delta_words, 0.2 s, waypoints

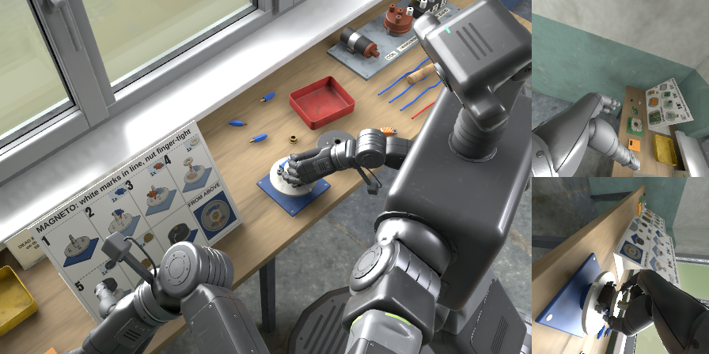R 55 1157 848, -46 65 61, -80 0 -61, 28, tips 15 17 124, 15 77 125, 6 43 66, -10 40 59, -21 40 54. L -274 775 293, -66 65 38, 38 -14 91, 96, tips 15 12 123, 21 -106 124, 4 -106 125, -13 -107 122, -28 -104 102. Base. Camera 1237, -1 81 58, 100 2 0

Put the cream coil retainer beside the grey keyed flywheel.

R up 11 close 15t501513498i502485498m500500498r500501498l500500499 L right 0 tipaway 0 B500500500
